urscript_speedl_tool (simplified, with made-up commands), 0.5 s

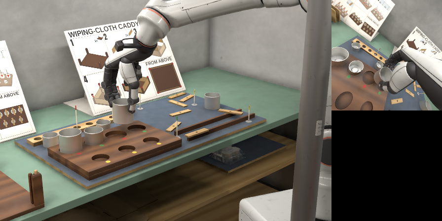R -126 494 1441, 0 100 1, -66 -1 75, 52, tips 22 28 177, 34 102 178, 9 102 178, -14 59 81, -31 58 73. Base. Camera 1413, 0 34 94, 100 1 0

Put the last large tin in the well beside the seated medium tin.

speedl(in_tool([0.063, -0.020, 0.034, 0.00, 0.00, 0.00]), a=5)
rq_move(184)
set_thumb([0.000, 0.000, 0.000])
set_index([0.000, 0.000, 0.000])
set_middle([0.000, 0.000, 0.000])
set_ring([0.001, 0.003, -0.002])
set_little([-0.001, 0.002, -0.001])
set_base([0.000, 0.000, 0.000])
